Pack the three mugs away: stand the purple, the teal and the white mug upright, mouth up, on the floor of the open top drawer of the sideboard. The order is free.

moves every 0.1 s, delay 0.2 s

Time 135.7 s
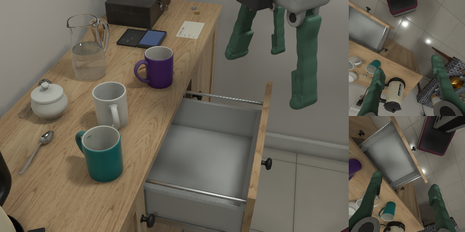C540 R544599431500600500548500412100e557560486 L525563342500600500548500412100e584521335

hold
R500503500 L500503500e500503500
R500510500e500510500 L500510500e500510500
R500517500e500517500 L500517500e500516501
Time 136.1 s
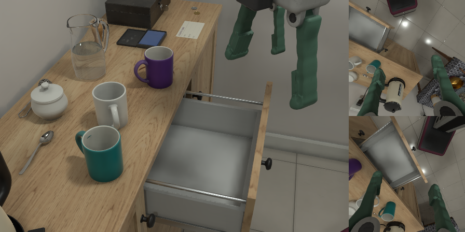C540 R544599431500600500548500412100e557560486 L525564342500600500548500412100e584521335

R500521500e500520500 L500521500e501518501
R500519500e500519500 L500519500e500520500
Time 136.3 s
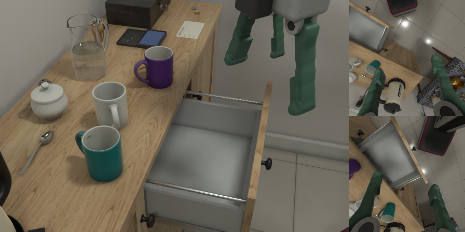C540 R544602431500600500548500412100e557562486 L525567342500600500548500412100e584523335

R500512500e499513500 L501512500e500516499
Le500506499
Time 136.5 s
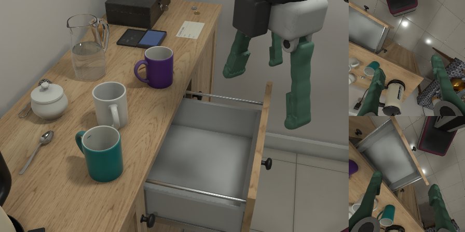C540 R544607431500600500548500412100e557567486 L525571342500600500548500412100e584527335

hold
hold
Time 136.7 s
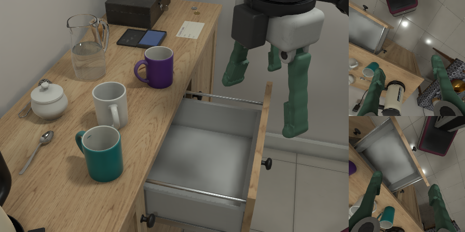C540 R544609431500600500548500412100e557570486 L525574342500600500548500412100e584531335

L500501500
hold
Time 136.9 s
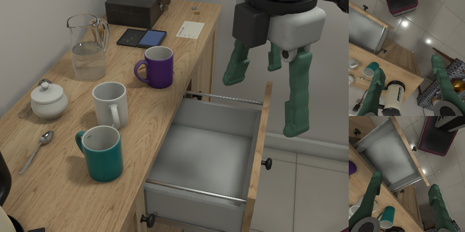C540 R544609431500600500548500412100e557570486 L525573342500600500548500412100e584531335

R496501500500501500500
R487503500500504501500
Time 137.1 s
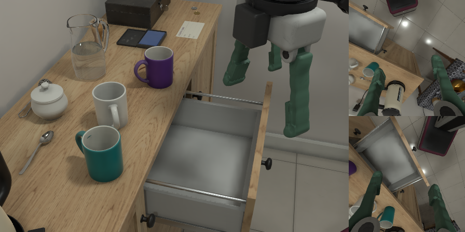C540 R544609431500600500548500412100e557570486 L525573342500600500548500412100e584531335

R476506500499507502500
R464508500498511504500
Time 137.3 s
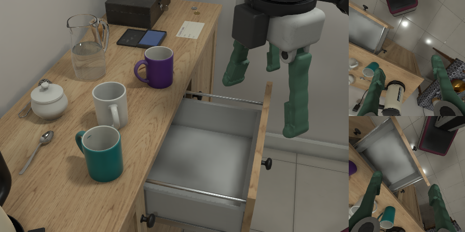C540 R543609431500600500547500412100e557571486 L525573342500600500548500412100e584531335

R455510501498514505500
R453510501499516505500
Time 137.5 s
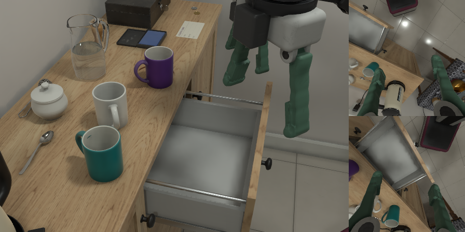C540 R539610431499600499543500410100e556573485 L525573342500600500548500412100e584531335

R453510500499517506500
R455510500499517507500
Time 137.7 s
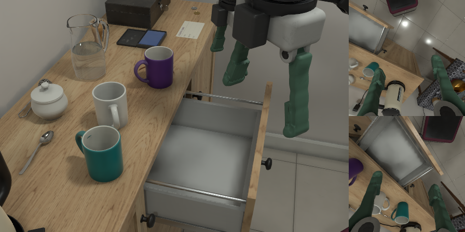C540 R529612431496600498533500406100e555577483 L525573342500600500548500412100e584531335

R456509501499517507500
R457509501500518507500
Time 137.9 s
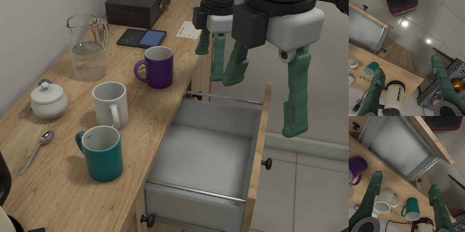C540 R516615432491600498518500402100e553581479 L525573342500600500548500412100e584531335

R457509501501518507500
R456509501501517507500
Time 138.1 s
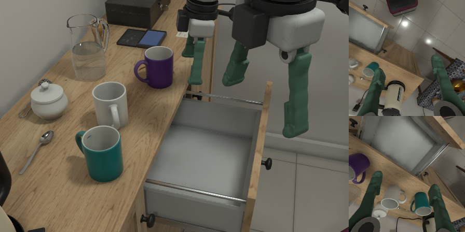C540 R507617432487599499505500400100e550584476 L525573342500600500548500412100e584531335

R455509501501517508500
R454509501501517508500
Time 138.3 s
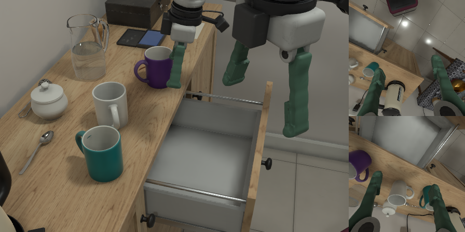C540 R497619432483598502491500400100e548586471 L525573342500600500548500412100e584531335

R453509501502517507500
R454509502502516506500
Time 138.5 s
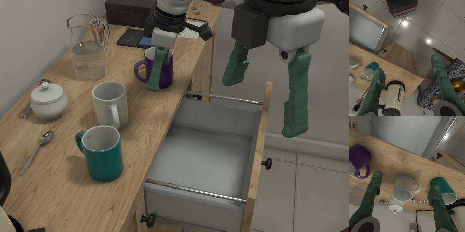C540 R487622433479598505479500402100e545588466 L525573342500600500548500412100e584531335

R459508501502513506500
R469505501501509505500
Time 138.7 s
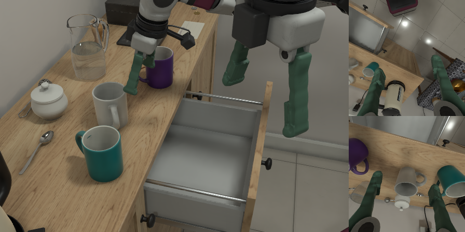C540 R480623433476597508469500405100e541588459 L525573342500600500548500412100e584531335

R481503500501505503500
R491500501
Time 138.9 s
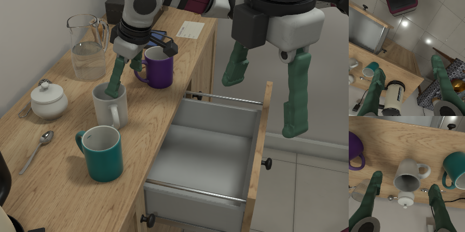C540 R469626433474596512458500409100e538586452 L525573342500600500548500412100e584531335

R497499500
hold
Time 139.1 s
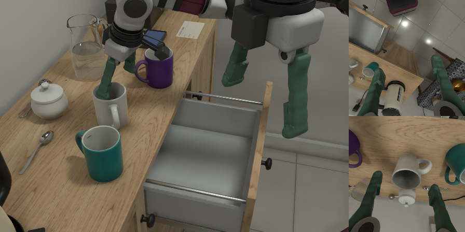C540 R466626433474596513456501410100e536584448 L525573342500600500548500412100e584531335

R500500500500500501500
hold
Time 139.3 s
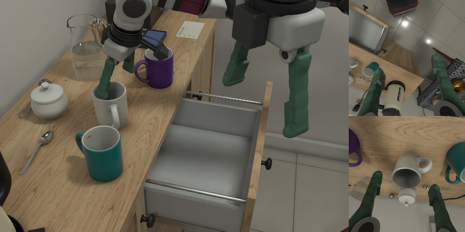C540 R465626434473595514456500410100e535584448 L525573342500600500548500412100e584531335

hold
R498507501
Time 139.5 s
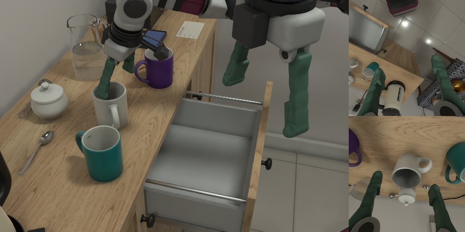C540 R465626434473595514456500410100e536584448 L525573342500600500548500412100e584531335

R496516502
R493524503
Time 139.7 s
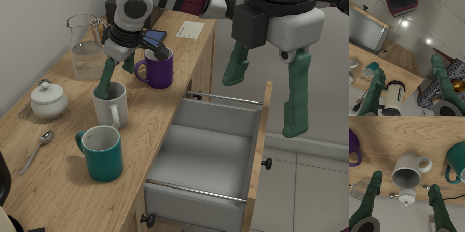C540 R465627434472595514456500410100e536584448 L525573342500600500548500412100e584531335

R491529504
R492529504
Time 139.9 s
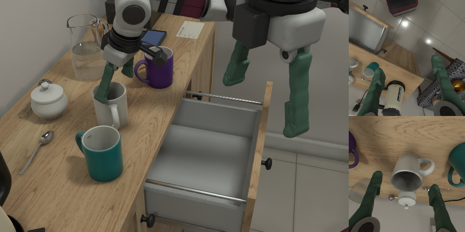C540 R464631434473595514456500410100e536585447 L525573342500600500548500412100e584531335

R493524503
R494517502
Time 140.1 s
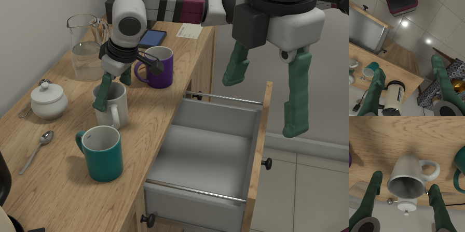C540 R463636435473595514456500410100e535585445 L525573342500600500548500412100e584531335

R496512502500500501470
R498506501
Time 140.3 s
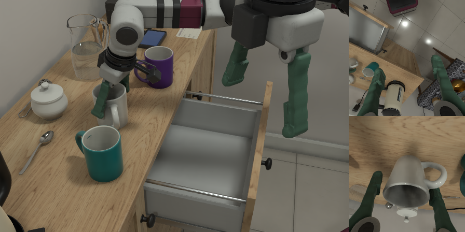C540 R461643436473595513456500410100e534584443 L525573342500600500548500412100e584531335

R500502500
hold
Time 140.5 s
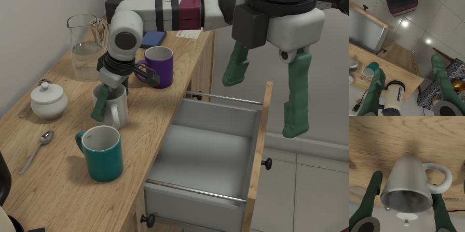C540 R460645437473595514456500410100e534583441 L525573342500600500548500412100e584531335

hold
R500501500
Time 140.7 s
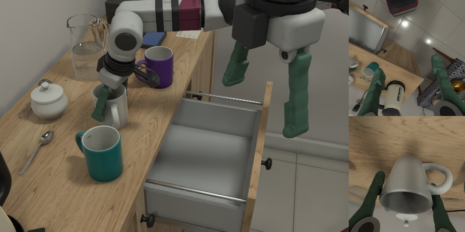C540 R460645436472595513456500410091e534583441 L525573342500600500548500412100e584531335

hold
hold
